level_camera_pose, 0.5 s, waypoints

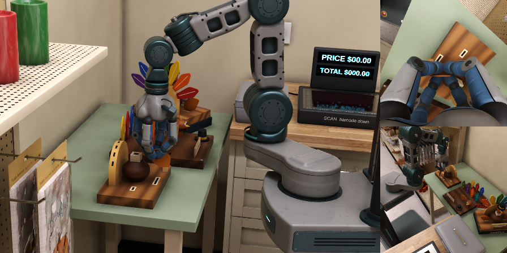R -68 604 1513, -1 100 -3, -94 0 34, 5, tips 0 -12 156, 12 0 156, 0 12 156, -12 0 156. Camera 721, 1 33 94, 100 -4 0
R483651628499600497406500534005t500500500i500500500m500500500r500500500

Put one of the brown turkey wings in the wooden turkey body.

R472654614500600504410502455000t500513493i480500487m500480488r519500488
